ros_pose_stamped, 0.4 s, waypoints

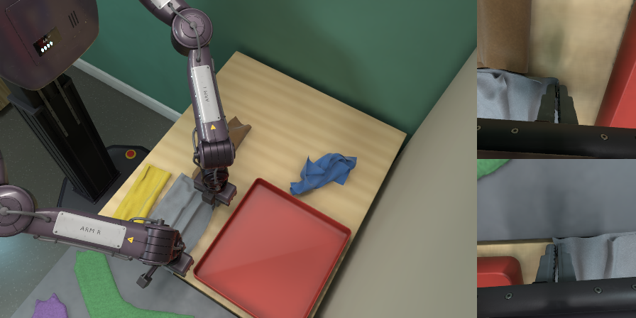R 533 -208 814, 0 0 -100, -100 -4 0, 4. L 523 12 814, 0 0 -100, 100 4 0, 4. Base. Camera 817 -382 1957, -24 42 -88, 85 53 2
right_pose: {position: {x: 0.5335, y: -0.2077, z: 0.8136}, orientation: {x: -0.721, y: 0.693, z: 0.000, w: 0.002}}
right_gripper: {position: 0.0036}
left_pose: {position: {x: 0.5227, y: 0.0119, z: 0.8138}, orientation: {x: -0.694, y: -0.720, z: -0.002, w: 0.000}}
left_gripper: {position: 0.0040}
base: {forward: 0.0000, left: 0.0000, turn_left: 0.000}

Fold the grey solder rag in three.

right_pose: {position: {x: 0.5324, y: -0.2099, z: 0.8105}, orientation: {x: -0.721, y: 0.693, z: 0.001, w: -0.002}}
right_gripper: {position: 0.0000}
left_pose: {position: {x: 0.5213, y: 0.0132, z: 0.8108}, orientation: {x: -0.694, y: -0.720, z: -0.001, w: 0.002}}
left_gripper: {position: 0.0063}
base: {forward: -0.0001, left: -0.0002, turn_left: 0.000}
